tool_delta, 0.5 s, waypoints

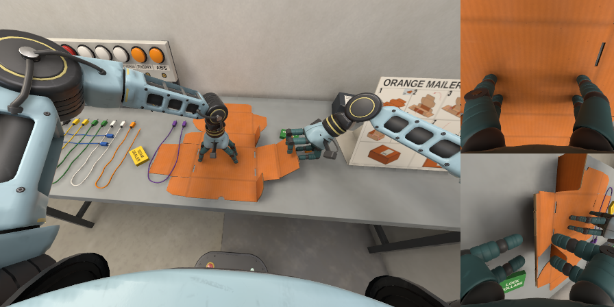R 205 421 324, -53 84 4, -84 -54 6, 36, tips 19 -26 110, 19 26 111, -19 26 111, -19 -26 111. L -47 488 357, 0 100 0, -100 0 6, 112, tips 19 68 130, 19 -69 130, -19 -67 130, -19 68 130. Base. Head 4 53. Camera 502, 0 80 60, 100 0 0

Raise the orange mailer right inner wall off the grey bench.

R499517546500500500499t500500500i500500500m500500500r500500500 L499502509499501501492t500493503i500512504m500506503r500487505 B500500500 E500500
